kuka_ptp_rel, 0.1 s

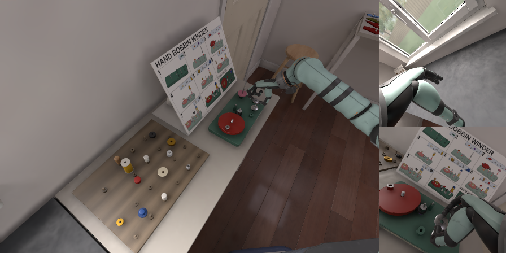R joints -41 26 64 104 96 -77 16, 89 -646 82, 19 18 -96, 71 -70 1, 14, tips 14 19 92, 15 55 92, 5 38 54. L joints 68 -15 26 106 42 -162 56, 537 159 319, 0 0 -100, -100 0 0, 81, tips 13 10 103, 18 -89 104, 3 -90 105. Torso joints 266. Base. Camera 402 -136 612, -7 -60 -79, -100 8 3

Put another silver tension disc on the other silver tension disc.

R: PTP_REL {A1 -0.19, A2 -0.15, A3 0.33, A4 -0.67, A5 0.35, A6 0.23, A7 -0.20}
R: GRIP(0.0)
L: PTP_REL {A1 -0.04, A2 -0.01, A3 0.00, A4 0.05, A5 0.01, A6 -0.01, A7 -0.02}
